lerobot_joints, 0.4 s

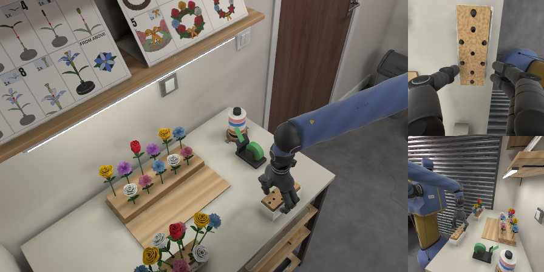R joints 120 32 -120 116 -69 16 -19, 686 -150 84, 0 -3 -100, -99 -16 0, 69, tips 0 -47 177, 15 44 178, -15 44 178. Torso joints 614. Base. Camera 176 380 1156, 62 -31 -72, -50 -86 -6
{"j1.pos": 119.7, "j2.pos": 32.0, "j3.pos": -120.1, "j4.pos": 115.9, "j5.pos": -69.1, "j6.pos": 16.0, "j7.pos": -19.3, "grip.pos": 45, "thumb_x.pos": 0.0, "thumb_y.pos": -47.4, "thumb_z.pos": 176.6, "index_x.pos": 15.2, "index_y.pos": 44.3, "index_z.pos": 178.3, "middle_x.pos": -15.2, "middle_y.pos": 43.9, "middle_z.pos": 177.6, "t1.pos": 614.2, "forward.pos": 0.0, "left.pos": 0.0, "turn_left.pos": 0.0}

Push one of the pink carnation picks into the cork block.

{"j1.pos": 121.5, "j2.pos": 33.3, "j3.pos": -117.8, "j4.pos": 115.2, "j5.pos": -69.5, "j6.pos": 18.9, "j7.pos": -19.2, "grip.pos": 44, "thumb_x.pos": 0.0, "thumb_y.pos": -45.2, "thumb_z.pos": 176.5, "index_x.pos": 15.2, "index_y.pos": 44.0, "index_z.pos": 178.1, "middle_x.pos": -15.2, "middle_y.pos": 44.3, "middle_z.pos": 177.7, "t1.pos": 614.2, "forward.pos": 0.0, "left.pos": 0.0, "turn_left.pos": 0.0}
